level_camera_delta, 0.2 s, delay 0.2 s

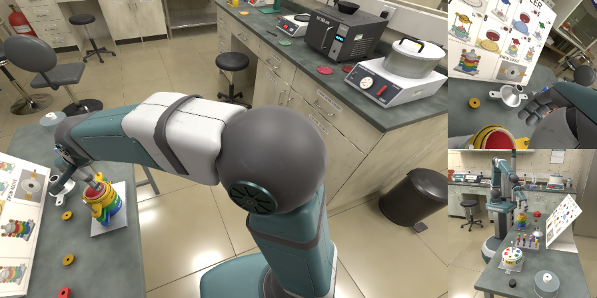R -373 469 303, -1 100 0, -90 -1 44, 65, tips 15 7 125, 21 86 125, 4 87 125. Base. Head -10 48. Camera 1427, 0 74 67, 100 0 0

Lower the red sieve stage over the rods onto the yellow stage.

R500451500500500500531t500484499i500514500m500517500 B500500500
